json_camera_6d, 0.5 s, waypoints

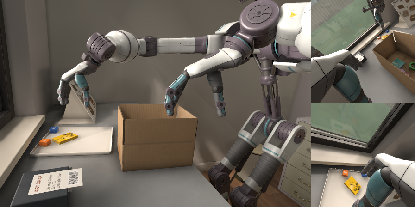R -332 -7 775, -4 97 23, -96 -10 25, 89, tips 22 3 153, 30 112 155, 6 113 154. L 111 16 510, -8 96 25, 99 6 8, 119, tips 21 14 152, 30 -130 154, 6 -130 155. Base. Camera 1177, 7 -97 -25
{"right": {"position": [-0.332, -0.007, 0.775], "rotation": [-0.269, 0.207, -0.941, -0.962, -0.097, 0.254], "gripper": 0.089, "thumb": [0.022, 0.003, 0.153], "index": [0.030, 0.112, 0.155], "middle": [0.006, 0.113, 0.154]}, "left": {"position": [0.111, 0.016, 0.510], "rotation": [-0.063, -0.256, 0.965, 0.995, 0.064, 0.082], "gripper": 0.119, "thumb": [0.021, 0.014, 0.152], "index": [0.030, -0.130, 0.154], "middle": [0.006, -0.130, 0.155]}, "base": [0.000, 0.000, 0.000]}

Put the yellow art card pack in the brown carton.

{"right": {"position": [-0.402, 0.099, 0.820], "rotation": [-0.528, 0.182, -0.829, -0.845, -0.205, 0.494], "gripper": 0.089, "thumb": [0.022, 0.004, 0.153], "index": [0.030, 0.112, 0.155], "middle": [0.006, 0.113, 0.154]}, "left": {"position": [0.111, 0.016, 0.510], "rotation": [-0.063, -0.257, 0.964, 0.995, 0.064, 0.082], "gripper": 0.119, "thumb": [0.021, 0.014, 0.152], "index": [0.030, -0.130, 0.154], "middle": [0.006, -0.131, 0.155]}, "base": [0.000, 0.000, 0.000]}
